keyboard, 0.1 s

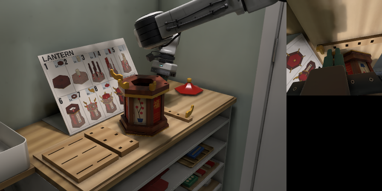R 63 450 1143, -21 95 -23, 75 1 -66, 7. Base. Camera 527, 0 38 93, 100 1 0

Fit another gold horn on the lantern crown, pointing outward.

> a3 r22 s2 i1 q2 x7
